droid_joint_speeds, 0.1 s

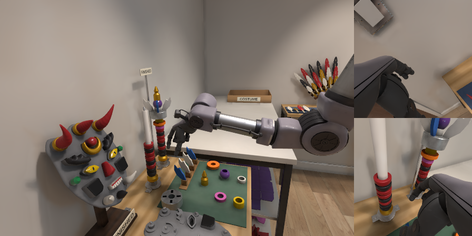R joints 11 7 89 -8 -63 61, 569 -348 161, 26 29 -92, 64 -77 -6, 35, tips 15 12 124, 23 80 125, 5 44 69, -12 42 60, -27 38 55. L joints 25 25 92 25 -80 1, 592 424 282, 0 0 -100, -100 0 0, 96, tips 15 12 123, 26 -105 124, 5 -106 125, -16 -106 122, -40 -102 103. Torso joints 650. Base. Camera 307 264 500, 35 -89 -30, -94 -34 -6

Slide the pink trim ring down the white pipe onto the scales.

[-0.65, 0.00, 0.40, -0.11, 0.22, 0.28, 0.58, 0.000, 0.000, 0.000, 0.000, 0.000, 0.000, 0.000, 0.001, 0.016, 0.001, -0.003, 0.013, 0.002, 0.011, 0.013, -0.01, 0.00, 0.01, 0.00, 0.00, 0.01, 0.00, 0.000, 0.000, 0.000, 0.000, 0.000, 0.000, 0.000, 0.000, 0.000, 0.000, 0.000, 0.000, 0.000, 0.000, 0.000, 0.000, 0.000, 0.000, 0.00]
